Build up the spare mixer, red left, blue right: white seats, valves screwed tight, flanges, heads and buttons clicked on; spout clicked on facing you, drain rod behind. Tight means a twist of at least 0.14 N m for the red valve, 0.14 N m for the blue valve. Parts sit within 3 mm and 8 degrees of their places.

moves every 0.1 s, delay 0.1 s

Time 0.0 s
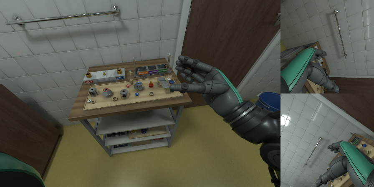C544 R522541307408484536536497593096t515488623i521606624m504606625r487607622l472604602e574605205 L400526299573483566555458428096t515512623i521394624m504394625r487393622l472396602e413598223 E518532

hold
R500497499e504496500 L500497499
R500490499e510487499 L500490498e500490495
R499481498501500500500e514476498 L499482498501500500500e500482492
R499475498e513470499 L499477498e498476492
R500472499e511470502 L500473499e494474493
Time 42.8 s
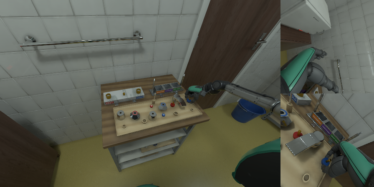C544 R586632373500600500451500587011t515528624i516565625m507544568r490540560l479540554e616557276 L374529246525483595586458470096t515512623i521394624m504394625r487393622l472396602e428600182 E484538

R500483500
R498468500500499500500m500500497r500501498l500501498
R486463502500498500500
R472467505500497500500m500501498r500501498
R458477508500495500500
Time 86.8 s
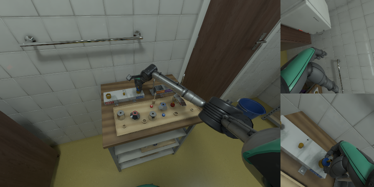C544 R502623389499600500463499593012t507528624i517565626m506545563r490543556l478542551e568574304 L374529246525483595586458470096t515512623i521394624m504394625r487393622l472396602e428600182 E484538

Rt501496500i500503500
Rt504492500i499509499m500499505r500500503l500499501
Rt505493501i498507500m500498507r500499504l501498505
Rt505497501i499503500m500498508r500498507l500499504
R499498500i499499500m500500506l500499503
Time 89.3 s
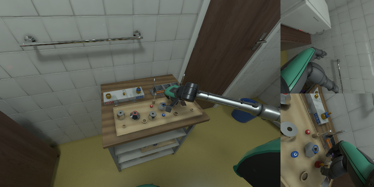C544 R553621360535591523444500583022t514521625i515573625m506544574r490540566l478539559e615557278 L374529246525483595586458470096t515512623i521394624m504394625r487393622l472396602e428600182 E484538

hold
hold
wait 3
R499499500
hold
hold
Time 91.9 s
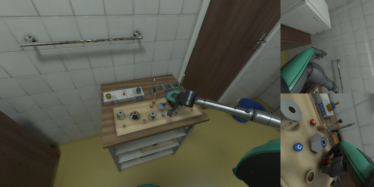C544 R556632363535591524444500583013t515527625i515567626m506544574r490540566l478539559e614561278 L374529246525483595586458470096t515512623i521394624m504394625r487393622l472396602e428600182 E484538

Rt500503499i500497499
Rt500508498i501492498m500500498r500500498l501500499
Rt501513496i502487496m500500497r500500497l501500497
Rt501514496i502486496m500500497r500500497
Rt501515496i502485496m500500497r500500497l501500497
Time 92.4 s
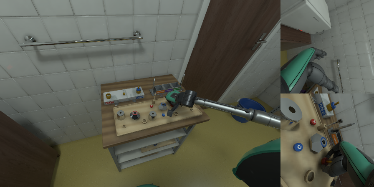C544 R556632363535591524444500583010t515529624i515566625m507544572r490540563l479539557e614561278 L374529246525483595586458470096t515512623i521394624m504394625r487393622l472396602e428600182 E484538

Rm500500497r500500497
Rm500500497r500500497l500500498
Rm500500497r500500497l500500498
hold
R499498499t502515496m500500497r500501497l500501498
R495487496
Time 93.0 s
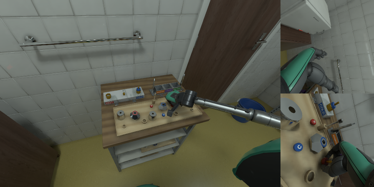C544 R556632363535591524444500583010t515529624i515565625m507544567r490540559l479540554e614561278 L374529246525483595586458470096t515512623i521394624m504394625r487393622l472396602e428600182 E484538

R490473493m500500497l500501498
R485461490
R480456489m500501498r500501499l500501499
R471460492500497500500e495497510
R463468496500494500500e487506516
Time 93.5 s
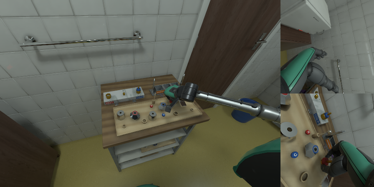C544 R548615359535591524443500582011t515529624i515565625m507545563r490542557l478541551e614557280 L374529246525483595586458470096t515512623i521394624m504394625r487393622l472396602e428600182 E484538

R456482502500491500500r499501499e479516520
R451494506500488500500e473521522
R450501509500487500500
R450503510500487500500
R450503509500487500500
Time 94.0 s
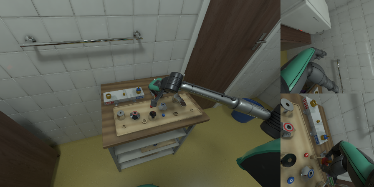C544 R523609361530591530428500570011t515529624i515565625m507545563r490542556l478542551e599567292 L374529246525483595586458470096t515512623i521394624m504394625r487393622l472396602e428600182 E484538

R450503509501487500500
R450503509501487500500
R449503510500487501500
R449503510500488501500
R450503510501488501500
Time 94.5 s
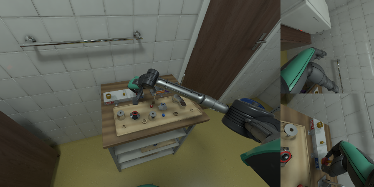C544 R495611367522591536414501550011t515529624i515565625m507545563r490542556l478542551e578573301 L374529246525483595586458470096t515512623i521394624m504394625r487393622l472396602e428600182 E484538

R450503509501487501500
R451503509500487501500e461495513
R451504510500487500500
R451504510501487501500
R453505509501488501500
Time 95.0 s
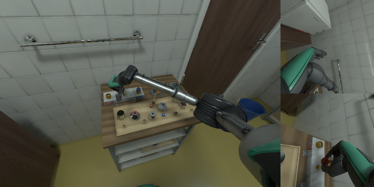C544 R468613373513591540404501528011t515529624i515565625m507545563r490542556l478542551e555571307 L374529246525483595586458470096t515512623i521394624m504394625r487393622l472396602e428600182 E484538

R459507508500489501500
R475514506
R492519503
R501514501
R502505500
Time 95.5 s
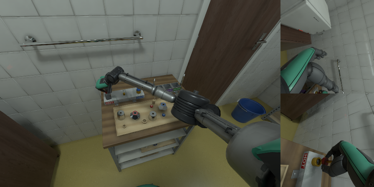C544 R453620375507591541401500516011t515529624i515565625m507545563r490542556l478542551e543570307 L374529246525483595586458470096t515512623i521394624m504394625r487393622l472396602e428600182 E484538

hold
hold
hold
R500501500
R501502501
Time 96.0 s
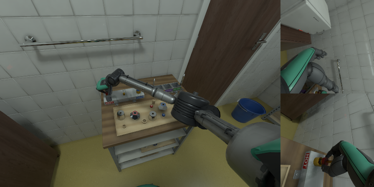C544 R453621375507591542401500516011t515529624i515565625m507545563r490542556l478542551e543570307 L374529246525483595586458470096t515512623i521394624m504394625r487393622l472396602e428600182 E484538

R501503500
R500503500
R500503500
R500503500
R500504500
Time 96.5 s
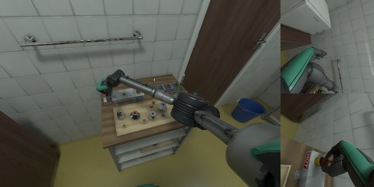C544 R453622376507591541401500516011t515529625i515565625m507545563r490542556l478542551e542571306 L374529246525483595586458470096t515512623i521394624m504394625r487393622l472396602e428600182 E484538

R500500500
hold
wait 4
Rt500514496i502487496r500501500
R499500500500499500500t500507498i501494498
Rt501500500i500501500r500499500
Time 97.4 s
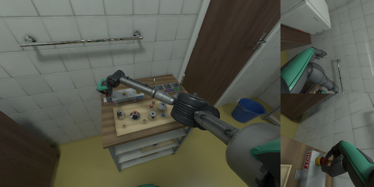C544 R453622376507591542401500516011t515529625i515565625m507545563r490543556l478542551e542571306 L374529246525483595586458470096t515512623i521394624m504394625r487393622l472396602e428600182 E484538

Rt500499500r500499500
Rt500499500i500502500
Rt500499500i500502500
Rt500497500i500503500
Rt500491499i500508500m500499505r500498502l501498502
Rm500498507r500499506l501498506
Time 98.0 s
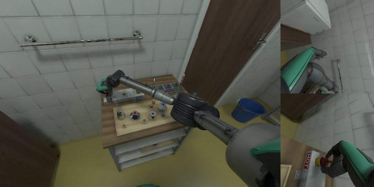C544 R453623376506591542401500516018t515524625i515569625m507545563r490542556l478541551e542571306 L374529246525483595586458470096t515512623i521394624m504394625r487393622l472396602e428600182 E484538

Rt500495500m500498507r500499505l500500504
Rt500499500m499500506l500500503
Rr500500502l500500502
Rt500501500m500501503r500500502
Rr500500502l500500502
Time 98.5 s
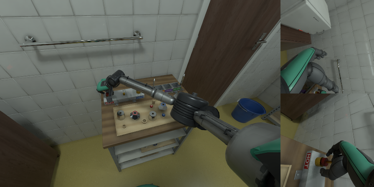C544 R453623376506591542401500516026t515518624i515575625m506543573r490540563l478540557e542571306 L374529246525483595586458470096t515512623i521394624m504394625r487393622l472396602e428600182 E484538

Rm500500501r500500502
Rr500500502
Rr500500502l501500501
hold
R501500500
Rl500499501
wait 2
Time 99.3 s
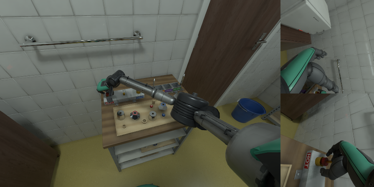C544 R453623376506591542401500516026t515518624i515575625m506543574r490540566l479539560e542571306 L374529246525483595586458470096t515512623i521394624m504394625r487393622l472396602e428600182 E484538

R500499500497502501500
R500499501492503502500
R501499502489504502500
R500499502487505503500
R500498502486506503500
